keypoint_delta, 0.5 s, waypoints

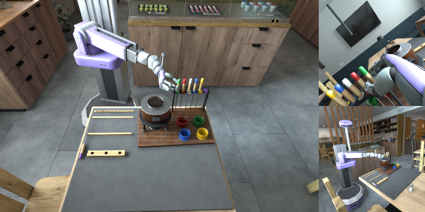R 112 610 737, 88 21 -44, -44 -5 -90, 26, tips 15 27 122, 24 68 123, 6 68 123, -8 32 79, -18 32 70. Base. Camera 841, 2 72 69, 100 -3 0

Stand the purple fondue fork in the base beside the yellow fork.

R460448514489531494484520488t500500500i500500500r500500500l500500500 B500500500
